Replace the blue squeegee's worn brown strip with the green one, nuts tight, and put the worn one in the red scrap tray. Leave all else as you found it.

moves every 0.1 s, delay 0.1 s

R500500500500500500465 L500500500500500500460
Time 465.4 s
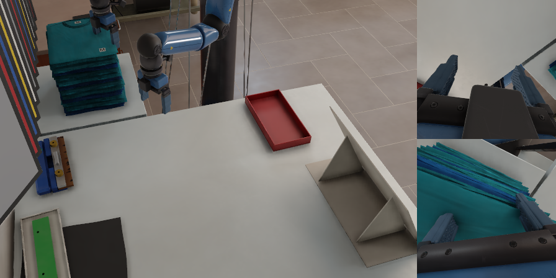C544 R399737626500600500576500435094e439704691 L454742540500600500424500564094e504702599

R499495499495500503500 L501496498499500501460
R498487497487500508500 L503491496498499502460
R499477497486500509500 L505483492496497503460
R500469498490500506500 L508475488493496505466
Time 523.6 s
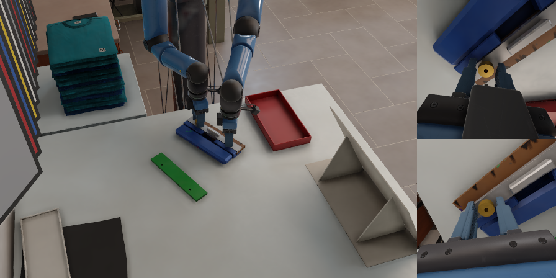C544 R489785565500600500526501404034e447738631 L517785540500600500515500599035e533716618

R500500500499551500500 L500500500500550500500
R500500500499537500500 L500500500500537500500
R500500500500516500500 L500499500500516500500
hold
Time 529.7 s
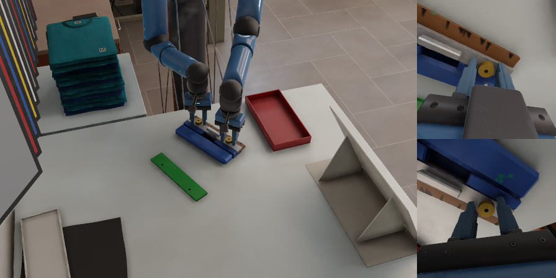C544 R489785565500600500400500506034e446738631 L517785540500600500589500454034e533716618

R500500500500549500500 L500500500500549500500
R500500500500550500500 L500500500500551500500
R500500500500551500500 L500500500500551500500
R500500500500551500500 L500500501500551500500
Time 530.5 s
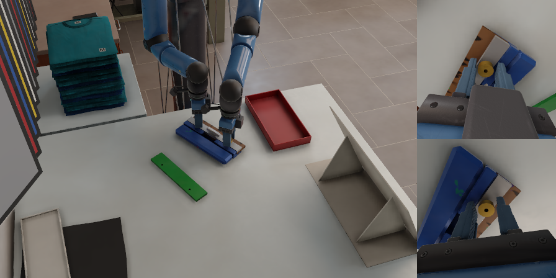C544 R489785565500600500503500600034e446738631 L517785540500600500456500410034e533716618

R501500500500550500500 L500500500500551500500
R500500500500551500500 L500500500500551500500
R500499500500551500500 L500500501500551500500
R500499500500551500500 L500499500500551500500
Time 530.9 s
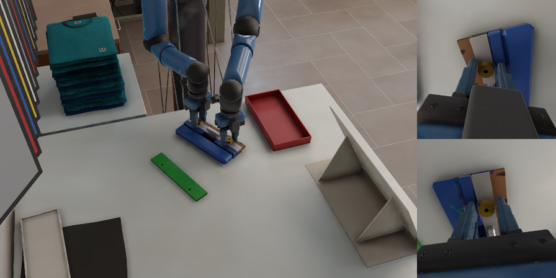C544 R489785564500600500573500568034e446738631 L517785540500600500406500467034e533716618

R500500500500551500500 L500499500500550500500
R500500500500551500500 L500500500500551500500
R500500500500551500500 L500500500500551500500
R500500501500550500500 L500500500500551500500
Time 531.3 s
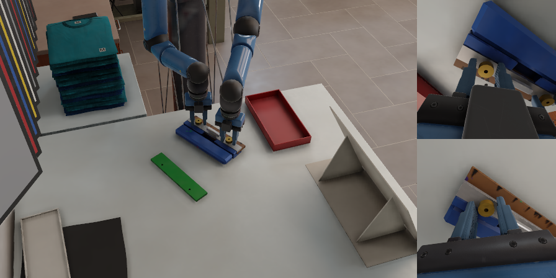C544 R489785564500600500600500497034e447738631 L517785540499600500410500544034e533716618

R500500501500550500500 L500500500500551500500
R500499500500551500500 L500500501499550500500
R500499500500551500500 L500499500499550500500
R500500500500551500500 L500500500500551499500
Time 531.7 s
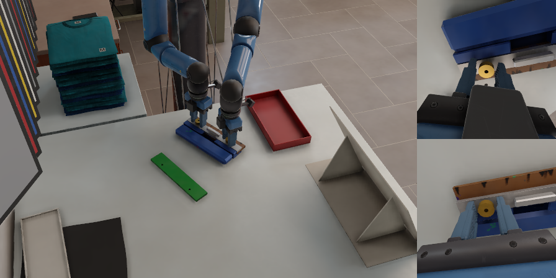C544 R489785564499600500568501427034e447738631 L517785540499600500467500594034e533716618

R500500500500551500500 L500499500500551499500
R500500500500550500500 L500500501500551500500
R500500501499550500500 L500500500500551500500
R500500501499546500500 L500500500500546500500
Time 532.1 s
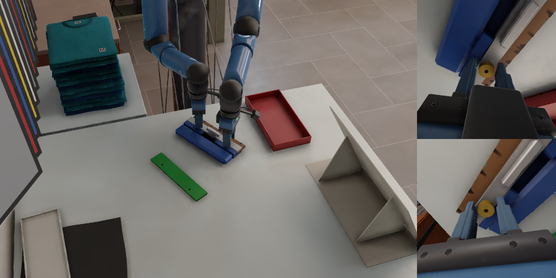C544 R489785564500600500497500400034e447738631 L517785540500600500544500590034e533716618

R500499500500527500500 L500499500500527500500
R500499500500508500500
R500500500500501500500 L500500500
hold
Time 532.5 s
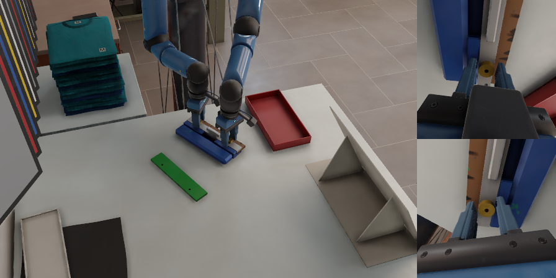C544 R489785565500600500464500407034e447738631 L517785540500600500571500571034e533716617

R500500500500500500479 L500500501500500500480
hold
hold
hold
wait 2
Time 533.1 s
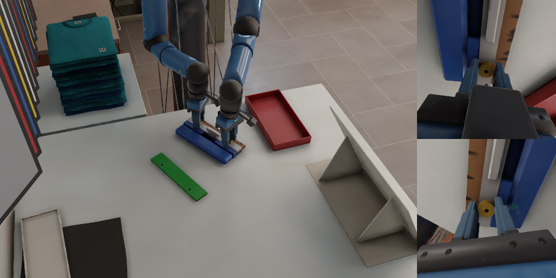C544 R489785565500600500464500407024e447738631 L517785540500600500571500571026e533716618

R500500500500495500500 L500500500500495500500
R500500500500476500500 L500500500500476500500
R500499500500457500500 L500499500500458500500
R500500500500450500500 L500499500500450500500
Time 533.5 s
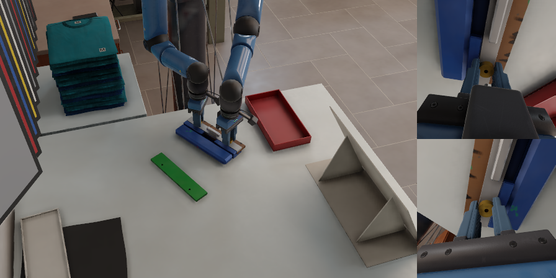C544 R489785565500600500480500402023e447738631 L517785540500600500558500581025e533716618

R500500500500450500500 L500500500500449500500
R500500500500450500500 L500499500500449500500
R500499500500449500500 L500499500500449500500
R500499500501449500500 L500500500500449500500
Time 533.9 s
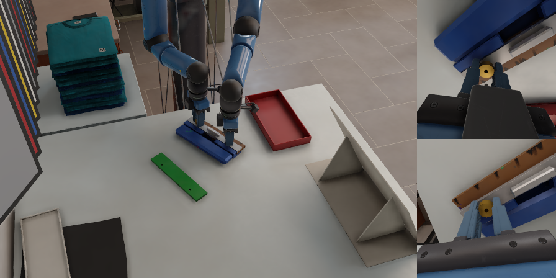C544 R489785565500600500554500416023e446738631 L517785540500600500485500599025e533716618

R500499500501449500500 L500500500500450500500
R500499500500449500500 L500500500500450500500
R500499500500449500500 L500500500500449500500
R500499500500449500500 L500500500500449500500
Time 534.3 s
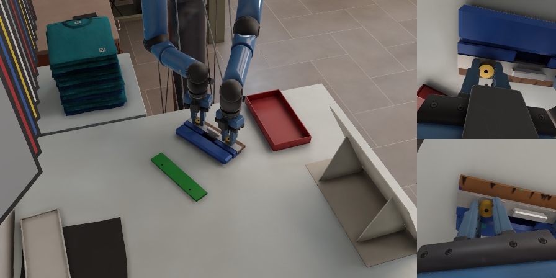C544 R489785565500600500598500479023e446738631 L517785540500600500420500559025e533716618

R500499500500450500500 L500500500500449500500
R500499500500450500500 L500500500500449500500
R500499500500449500500 L500500500500450500500
R500499500500449500500 L500500500500450500500
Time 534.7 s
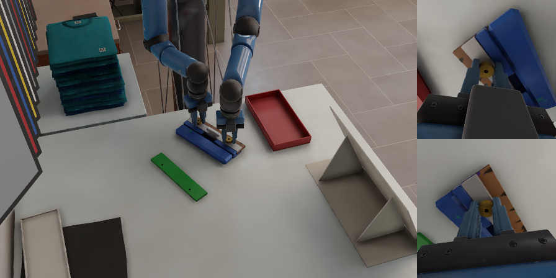C544 R489785565500600500584500554023e446738631 L517785540500600500401500485025e533716618

R500499500500449500500 L500500500500449500500
R500499500500449500500 L500500500500449500500
R500499500500449500500 L500500500500449500500
R500499500500449500500 L500500500500449500500
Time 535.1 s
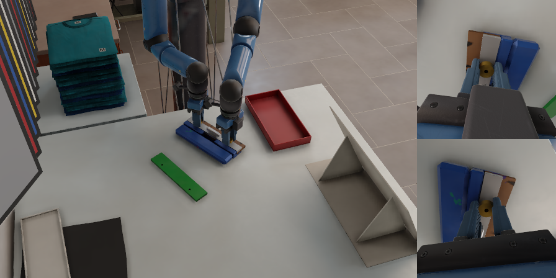C544 R489785565500600500521500598023e446738631 L517785540500600500441500420025e533716618

R500499500500449500500 L500500500500449500500
R500499500500450500500 L500500500500449500500
R500499500500450500500 L500500500500449500500
R500499500500449500500 L500500500500449500500
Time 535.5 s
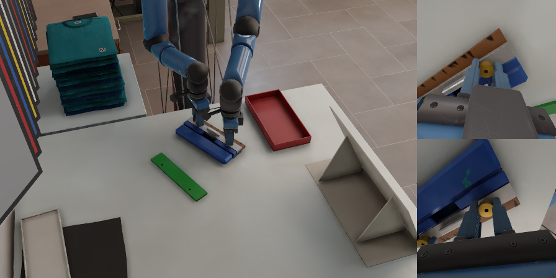C544 R489785565500600500446500584023e446738631 L517785540500600500515500401025e533716618

R500499500500449500500 L500500500500449500500
R500499500500449500500 L500500500500449500500
R500499500500454500500 L500500500500455500500
R500499500500473500500 L500500500500473500500
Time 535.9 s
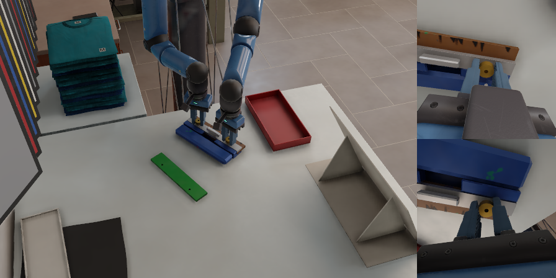C544 R489785565500600500402500522023e447738631 L517785540500600500581500441025e533716618

hold
R500499500500499500500
hold
R500499500500500500511 L500500500500500500510
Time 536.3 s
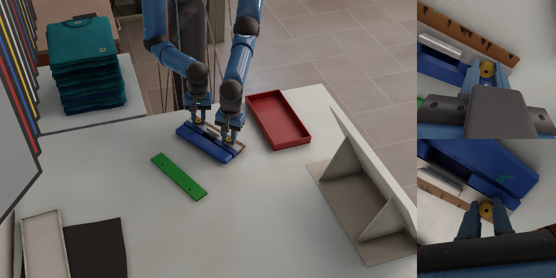C544 R489785565500600500400500498023e447738631 L517785540500600500592500462025e533716618

hold
hold
hold
R500500500500505500500 L500499500500505500500
R500500500500524500500 L500499500500524500500
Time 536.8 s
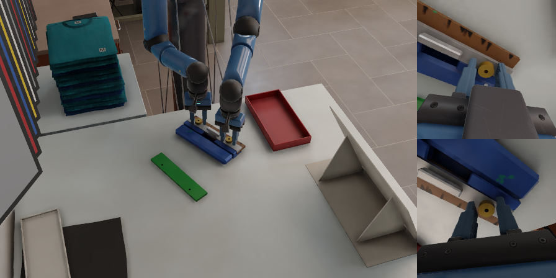C544 R489785564500600500400500498034e447738631 L517785540500600500592500462035e533716618

R500500501500542500500 L500500500500542500500
R500500501500549500500 L500500500500550500500
R500500500500551500500 L500500500500551500500
R500500500500551500500 L500500500500551500500
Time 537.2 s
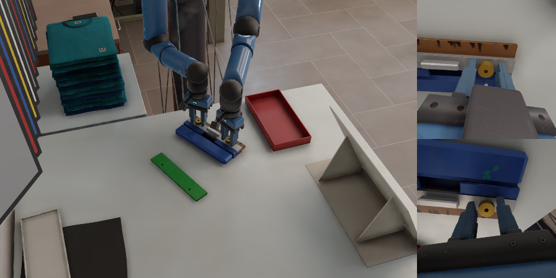C544 R489785565500600500413500549034e446738631 L517785540500600500559500419035e533716617

R500500500500550501500 L500500501500550500500
R500500500500551501500 L500499501500551500500
R500499500500551500500 L500499500500551500500
R500499500500551500500 L500500500500551500500
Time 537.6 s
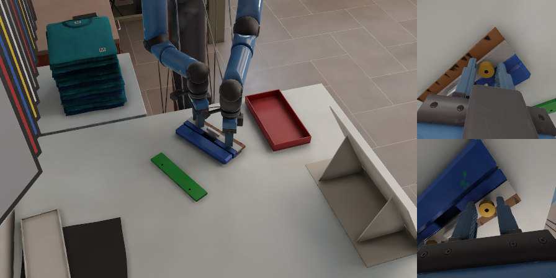C544 R489785564499600500474500597034e447738631 L517785540500600500485500401035e533716618

R500500500500550500500 L500500500500550500500
R500500500500551500500 L500500500500551500500
R500500501500551500500 L500499500500551500500
R500500501500551500500 L500499500500550500500
